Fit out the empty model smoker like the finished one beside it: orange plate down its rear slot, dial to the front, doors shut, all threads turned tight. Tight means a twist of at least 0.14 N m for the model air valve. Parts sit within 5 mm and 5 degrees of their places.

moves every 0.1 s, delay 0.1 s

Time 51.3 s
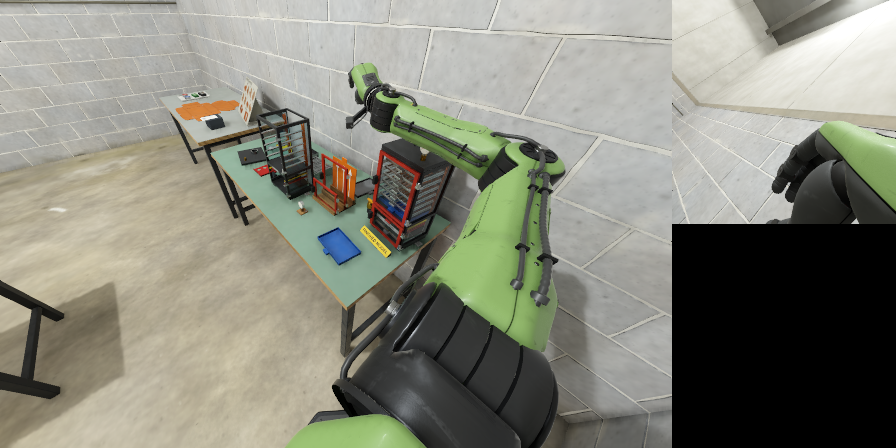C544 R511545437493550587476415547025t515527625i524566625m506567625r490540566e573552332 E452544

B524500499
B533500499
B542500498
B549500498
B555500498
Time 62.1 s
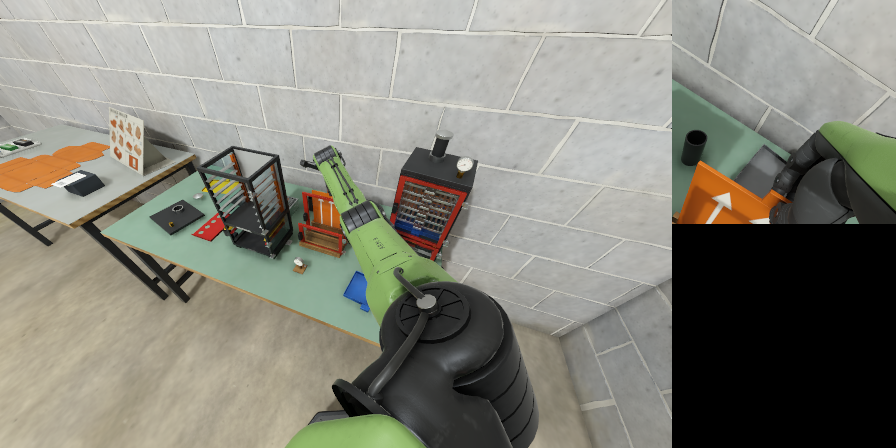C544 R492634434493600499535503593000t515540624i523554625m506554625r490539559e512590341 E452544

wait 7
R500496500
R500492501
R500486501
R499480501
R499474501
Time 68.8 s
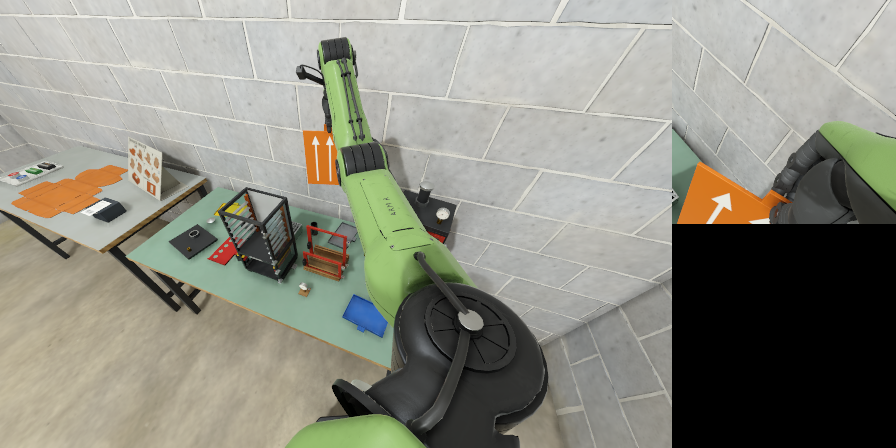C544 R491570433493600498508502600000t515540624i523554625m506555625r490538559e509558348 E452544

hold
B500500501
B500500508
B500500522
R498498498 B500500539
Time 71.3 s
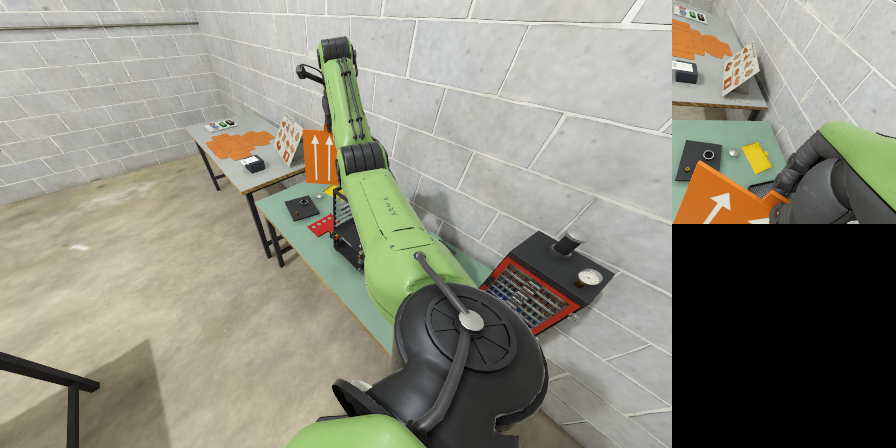C544 R491570433494600498507502600000t515540624i523554625m506555625r490538559e509558348 E452544

B523500500
B530500500
B537500500
B544500500
B550500500
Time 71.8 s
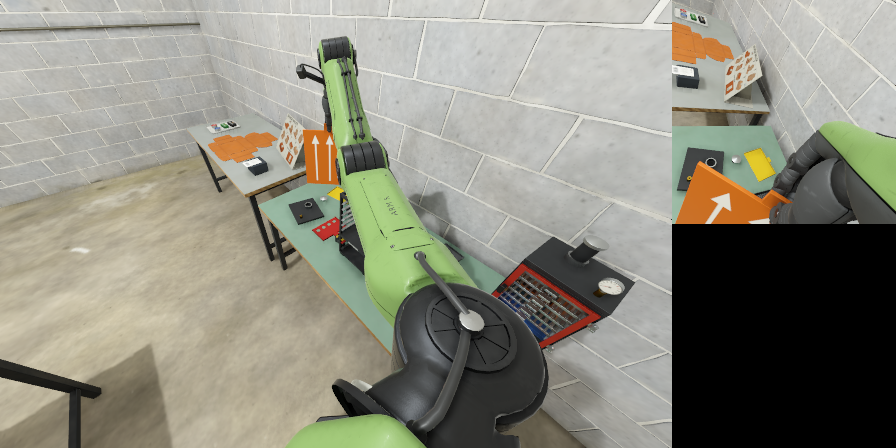C544 R491570433493600498507502600000t515540624i523554625m506555625r490538559e509557348 E452544

B556500500
B561500500
B566500499
B569500499
B572500500
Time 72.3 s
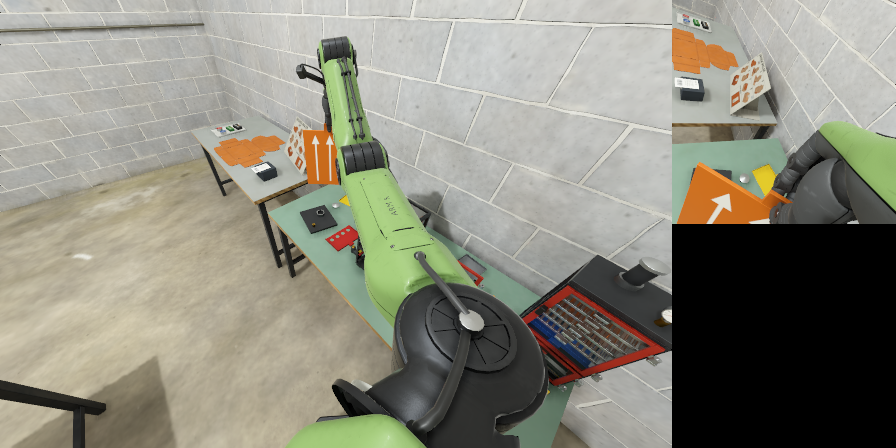C544 R491570433493600498507502600000t515540624i523554625m506555625r490538559e509557348 E452544

B575500500
B576500500
B577500499
B576500500
B576500499
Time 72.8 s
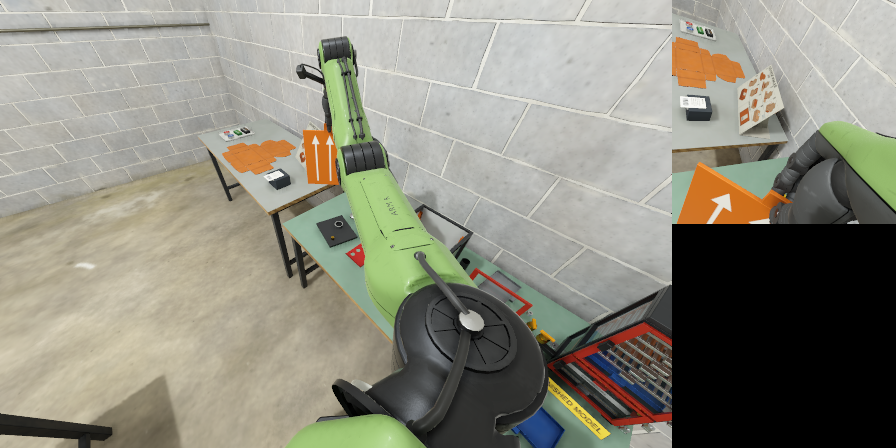C544 R491570433493600498507502600000t515540624i523554625m506555625r490538559e509557348 E452544

B574500500
B572500499
B568500500
B564500500
B559500500
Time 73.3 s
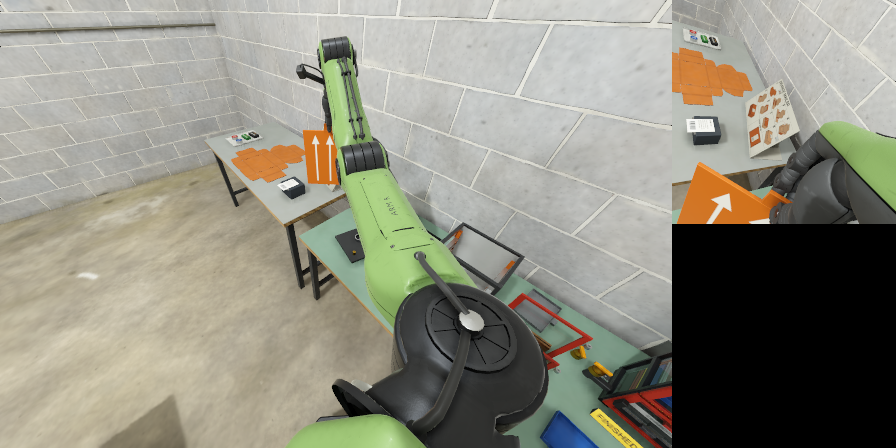C544 R491570433494600498507502600000t515540624i523554625m506555625r490538559e509557348 E452544

B555500500
B549500499
B542500500
B535500500
B528500500
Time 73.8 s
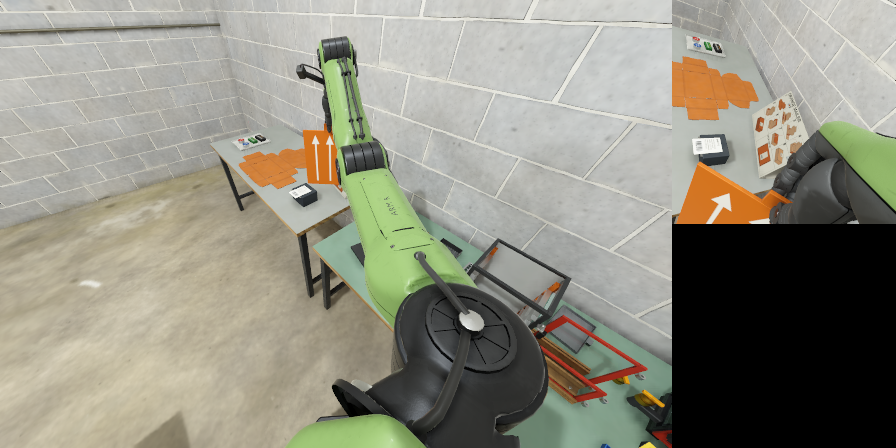C544 R491570433494600498507502600000t515540624i523554625m506555625r490538559e510557347 E452544

B521500500
B513500500
hold
hold
hold
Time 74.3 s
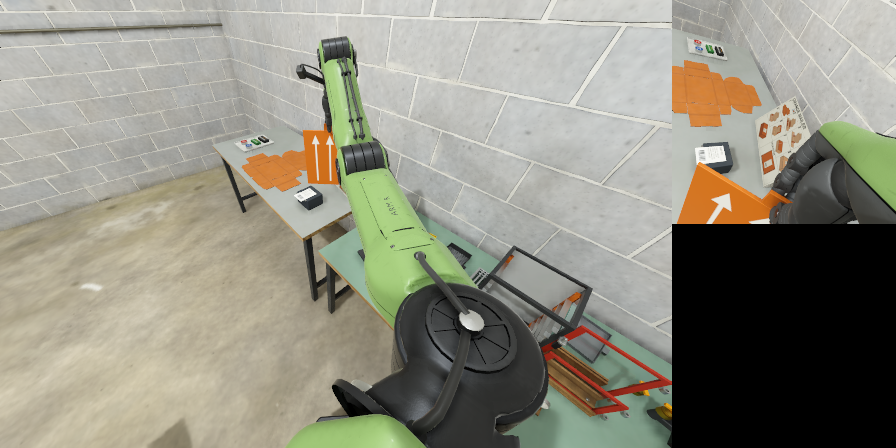C544 R491570433494600498507502600000t515540624i523554625m506555625r490538559e510557347 E452544

hold
hold
hold
hold
hold
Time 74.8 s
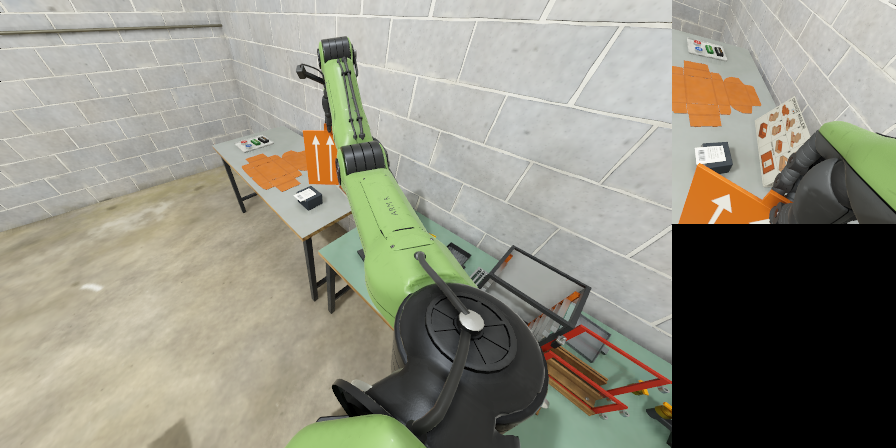C544 R491570433493600498507502600000t515540624i523554625m506555625r490538559e509557348 E452544

hold
hold
B500500496
B500500489
B500500480
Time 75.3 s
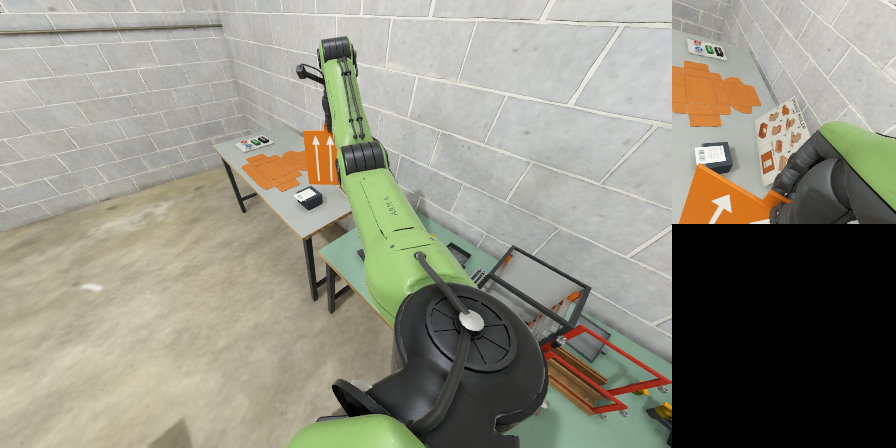C544 R491570433493600498507502600000t515540624i523554625m506555625r490538559e509557348 E452544

R502498499 B500500471
B500500464
R503497499 B500500456
B500500449
R501498499 B500500442
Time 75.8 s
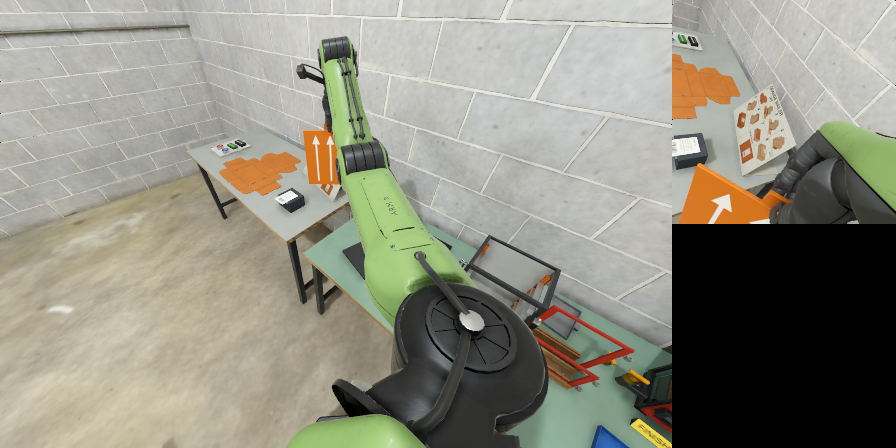C544 R492570433493600498507502600000t515540624i523554625m506555625r490538559e509557348 E452544

R501498498 B500500437
R502498498 B500500431
B500500426
B500500421
R501498498 B500500418
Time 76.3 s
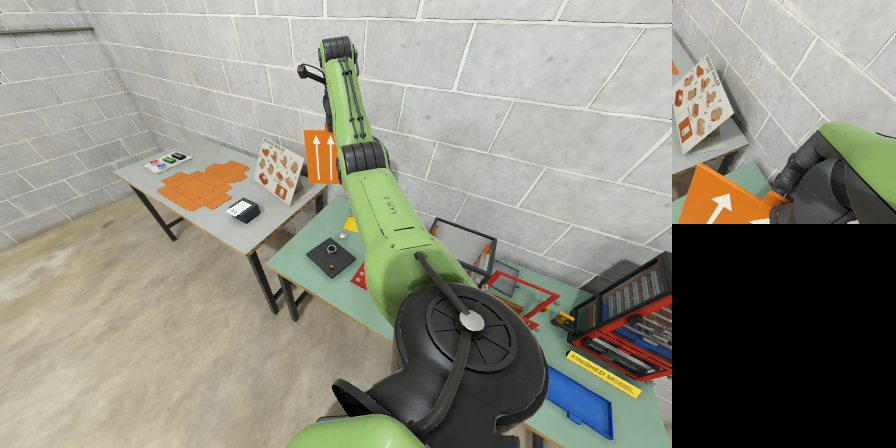C544 R492570433494600498507502600000t515540624i523554625m506555625r490538559e510557348 E452544

B500500415
B500500413
B500500411
B500500411
B500500411
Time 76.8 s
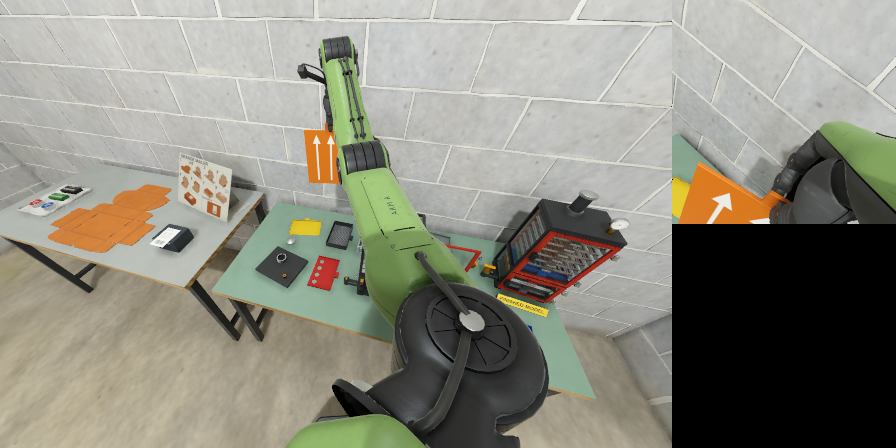C544 R492570433494600498507502600000t515540624i523554625m506555625r490538559e510557348 E452544

B500500413
B500500414
B500500417
B500500420
B500500425
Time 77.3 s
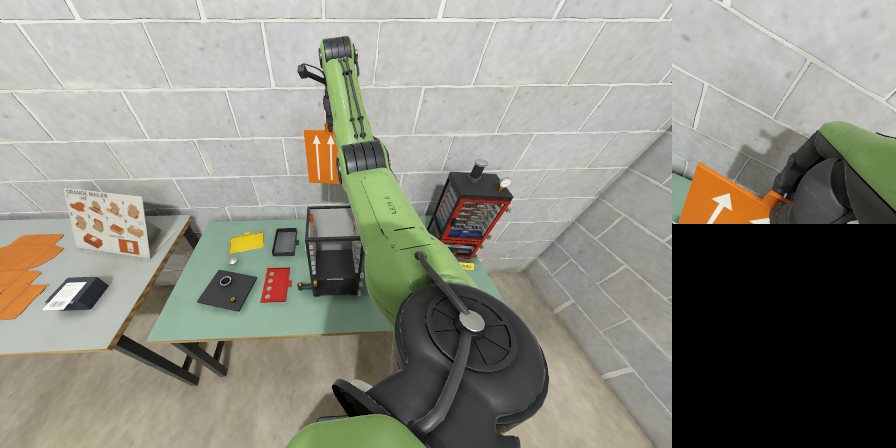C544 R492570433493600498507502600000t515540624i523554625m506555625r490538559e509557348 E452544

B500500430
B500500436
B500500442
R498498498 B500500449
B500500456
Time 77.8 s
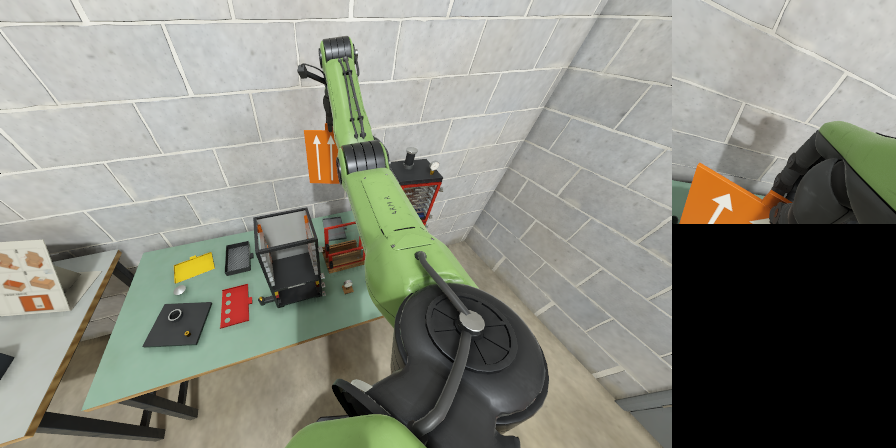C544 R492570433493600498507502600000t515540624i523554625m506555625r490538559e509557348 E452544

B500500463
B500500471
R499498498 B500500479
R498498498 B500500488
R497499497
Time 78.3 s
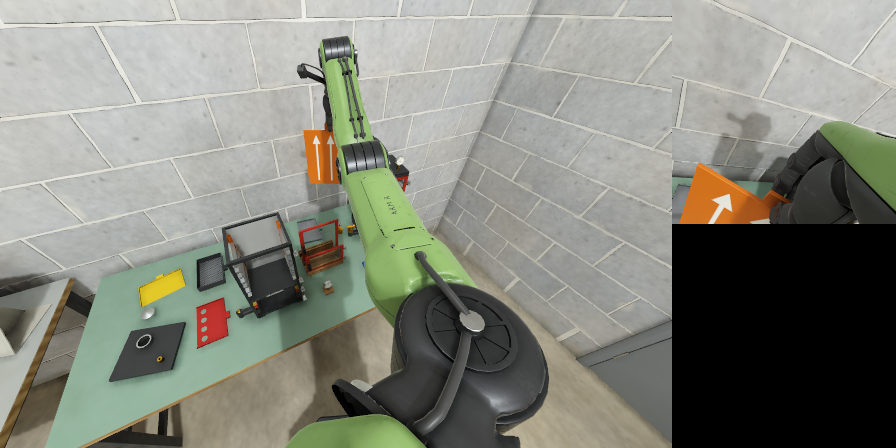C544 R492570434493600498507502600000t515540624i523554625m506555625r490538559e509557348 E452544

hold
hold
R500498499
hold
hold
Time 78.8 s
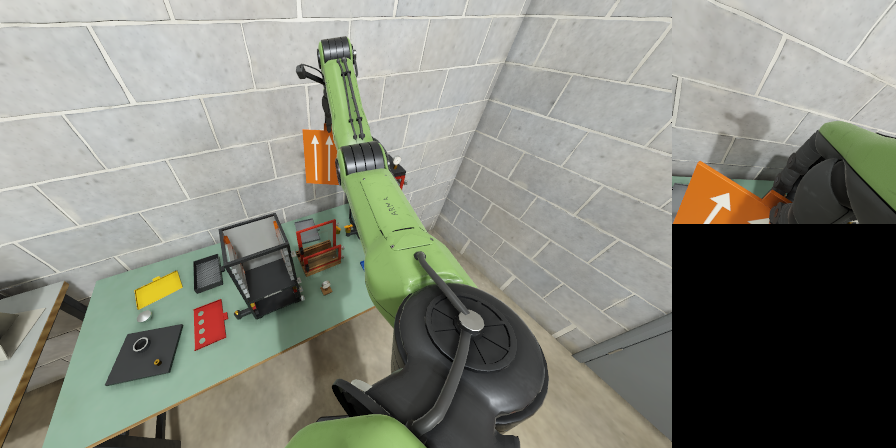C544 R491570433493600498507502600000t515540624i523554625m506555625r490538559e509557348 E452544

hold
hold
R496498498500499500500
R492498496
R485499494500497500500
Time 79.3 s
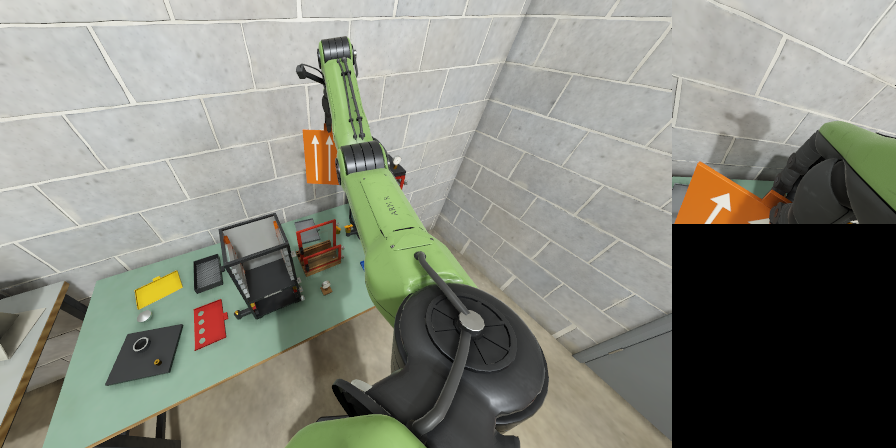C544 R491570433493600498507502600000t515540624i523554625m506555625r490538559e509557348 E452544

R478500492500496499500
R468500488500494499500
R461500485501493499500
R456501482501492499500
R454502479500491499500
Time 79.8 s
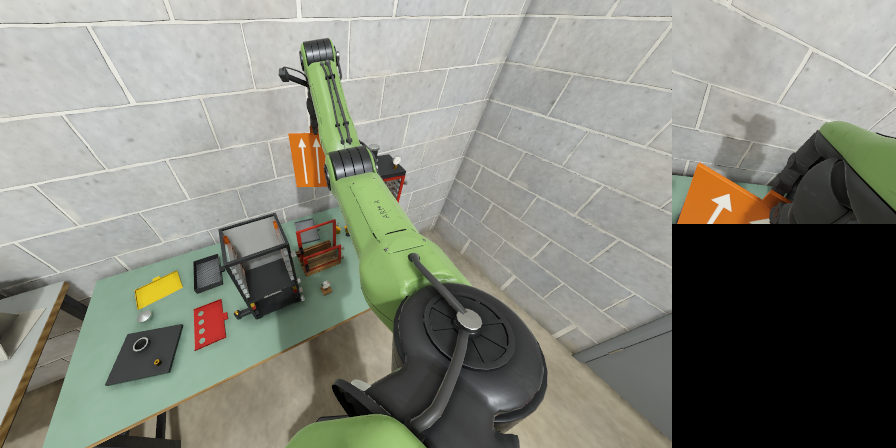C544 R478570429495600498499502600000t515540624i523554625m506555625r490538559e503560346 E452544

R453502477500491500500
R453503475500491500500
R454504473499490500500
R455503472499490500500
R456503470499490500500
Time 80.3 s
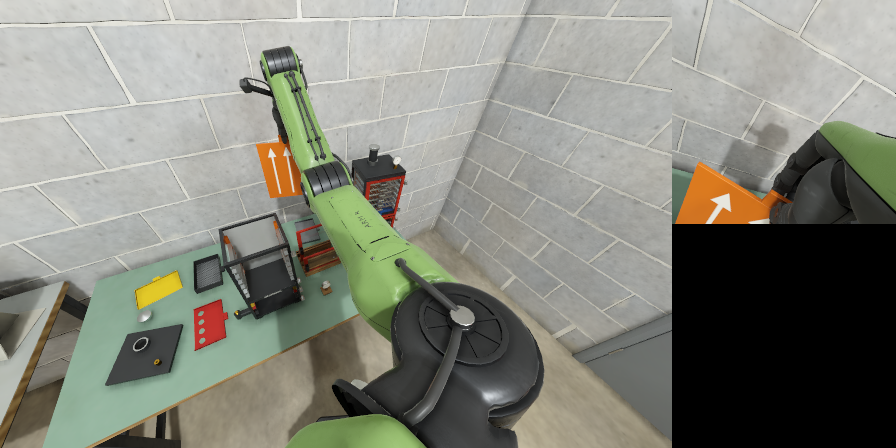C544 R455573417496600498482502598000t515540624i523554625m506555625r490538559e491566342 E452544

R457503469500491501500
R459502468499491501500
R461503467499491501500
R465502468499491501500
R469503470499492501500
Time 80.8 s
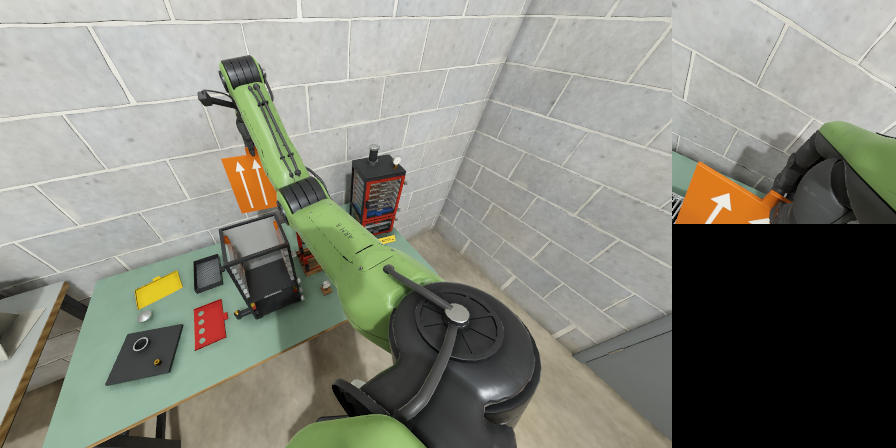C544 R434576402496600496467503594000t515540624i523554625m506555625r490538559e480572336 E452544

R475501476499494501500
R481500481499495501500
R488499487
R493500491500498500500
R497499496500499500500
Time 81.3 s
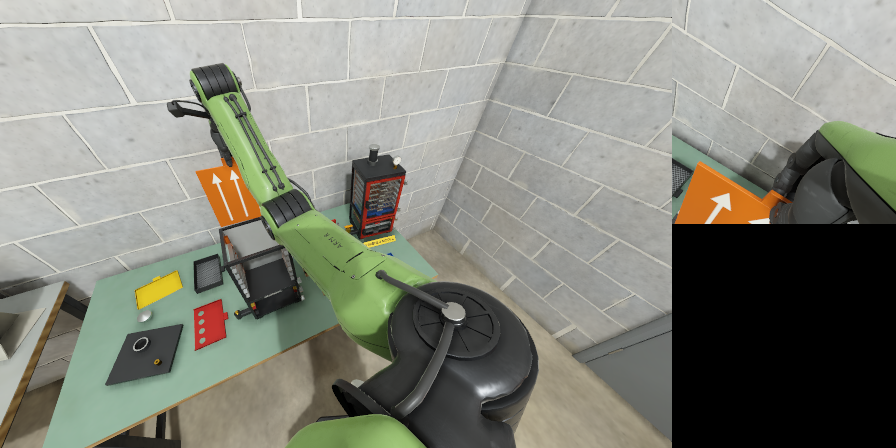C544 R422577391495600494457503590000t515540624i523554625m506555625r490538559e474575331 E452544

R499498498
hold
hold
hold
hold
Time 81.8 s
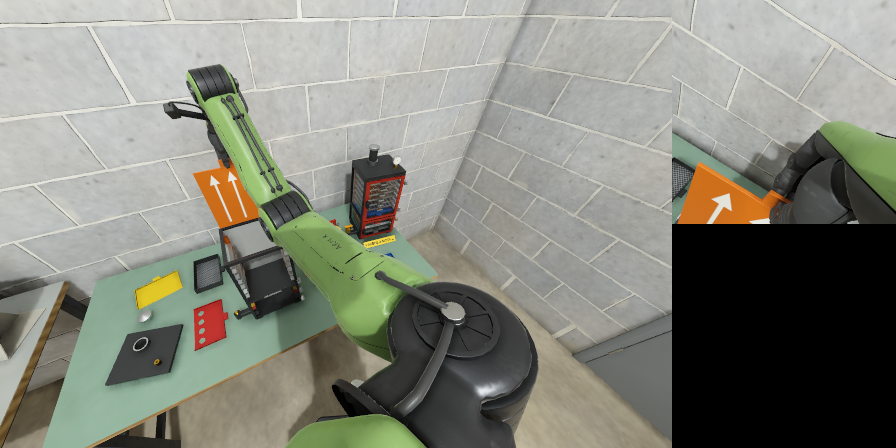C544 R421577390495600494456503590000t515540624i523554625m506555625r490538559e473575330 E452544

hold
hold
hold
hold
hold
